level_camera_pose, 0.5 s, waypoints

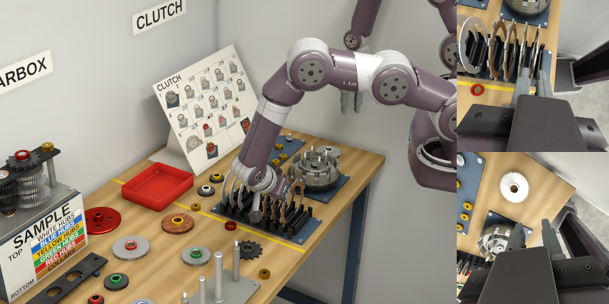R 369 841 1734, 0 100 0, 99 -1 13, 30. L 131 881 1325, 39 70 60, 84 0 -54, 15. Base. Camera 1019, 0 50 87, 100 0 0
R592710683500600500599499513030 L533720581539570560584500446015 B500500500

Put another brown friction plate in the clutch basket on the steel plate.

R592710684 L536726587537571560585500447015
